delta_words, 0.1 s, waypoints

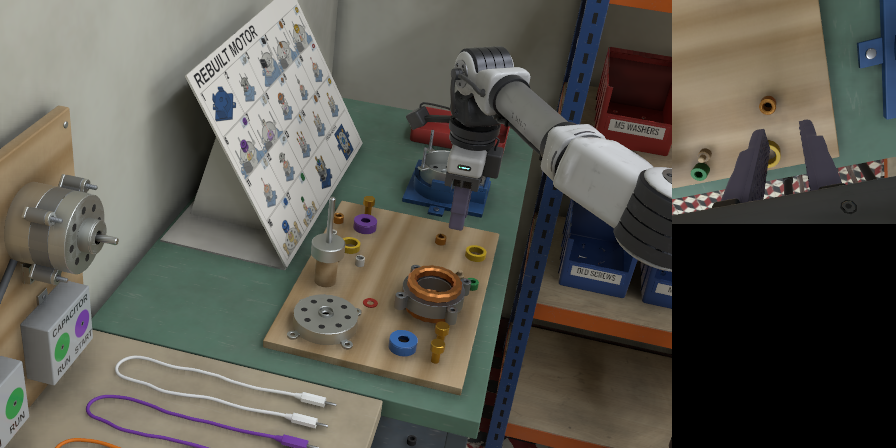R 234 678 1146, 0 100 0, 26 0 96, 28. Camera 737, 4 53 85, 100 -8 0

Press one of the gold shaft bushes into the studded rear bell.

R left 5 down 4 near 2 ccw 1
